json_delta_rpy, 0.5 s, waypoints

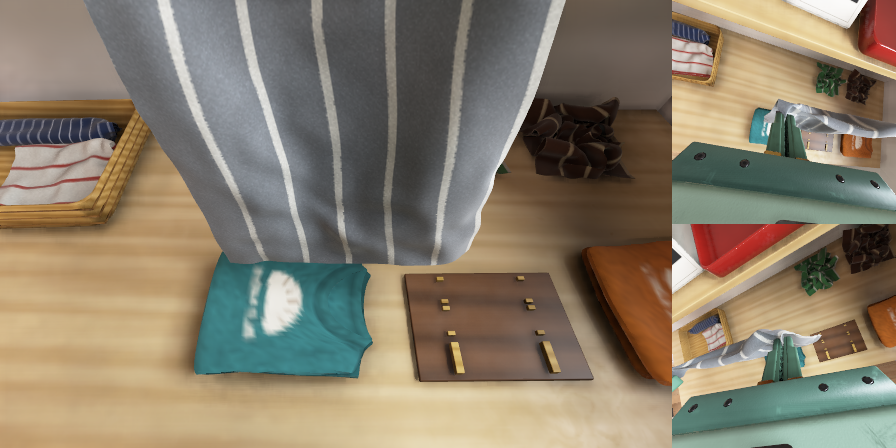R 384 -106 1254, 52 13 -84, -11 -97 -21, 2. L 385 129 1254, 53 -13 -84, -3 -99 14, 2. Base. Head 0 54. Camera 195 0 1236, 58 0 -81, 0 -100 0

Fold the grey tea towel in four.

{"right": {"position": {"x": 0.3, "y": -0.3, "z": -0.3}, "rotation": {"roll": 0.0, "pitch": -0.3, "yaw": 0.0}, "grip": 0.00}, "left": {"position": {"x": 0.9, "y": 0.0, "z": -0.5}, "rotation": {"roll": 0.0, "pitch": 0.2, "yaw": 0.0}, "grip": 0.05}, "base": {"forward": -1.1, "left": 5.3, "turn_left": 0.0}}
